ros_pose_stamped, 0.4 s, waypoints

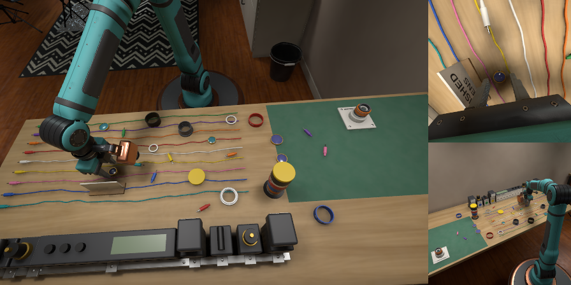R 672 -245 793, -1 0 -100, -100 7 1, 44. Base. Camera 961 160 1432, -52 -5 -85, -2 100 -5
pose: {position: {x: 0.6721, y: -0.2455, z: 0.7934}, orientation: {x: 0.682, y: -0.732, z: -0.003, w: 0.000}}
gripper: {position: 0.0441}
base: {forward: 0.0000, left: 0.0000, turn_left: 0.000}

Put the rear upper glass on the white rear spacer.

pose: {position: {x: 0.6721, y: -0.2435, z: 0.7926}, orientation: {x: 0.682, y: -0.732, z: -0.003, w: 0.001}}
base: {forward: -0.0001, left: -0.0001, turn_left: 0.000}
